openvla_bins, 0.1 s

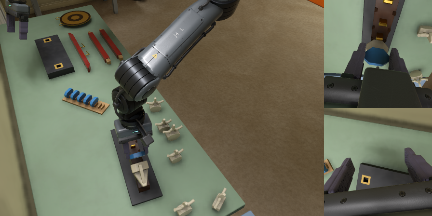R -608 -315 1132, -22 88 41, -76 -42 50, 94. L -77 127 804, 2 75 67, 94 -23 24, 46. Base. Camera 809, 0 -69 -72

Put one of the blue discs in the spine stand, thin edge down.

128 128 128 128 128 128 255 128 130 130 128 128 128 87 128 128 128
